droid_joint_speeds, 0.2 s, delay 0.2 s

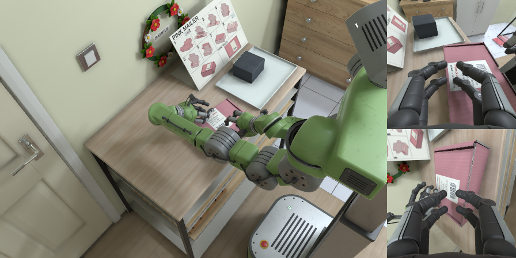R joints -52 -25 43 104 -2 -114 -98, 444 11 133, 72 -10 -69, -69 5 -72, 16, tips 18 -16 147, 18 16 146, -18 16 147, -18 -16 147. L joints 1 36 32 17 101 -129 30, 585 5 112, -26 -80 -54, -95 32 -2, 16, tips 18 16 147, 18 -16 147, -18 -16 146, -18 11 146. Torso joints 712. Base. Camera -11 673 1265, 41 -40 -82, -77 -64 -8

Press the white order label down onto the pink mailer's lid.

[0.01, 0.01, 0.00, -0.01, 0.00, 0.01, -0.01, 0.88, 0.000, 0.000, 0.000, 0.000, 0.000, 0.000, 0.000, 0.000, 0.000, 0.000, 0.000, 0.000, 0.01, 0.05, -0.06, -0.01, -0.01, 0.00, -0.02, 0.88, 0.000, 0.000, 0.000, 0.000, 0.000, 0.000, 0.000, 0.000, 0.000, 0.000, 0.007, 0.001, 0.000, 0.000, 0.000, 0.00]
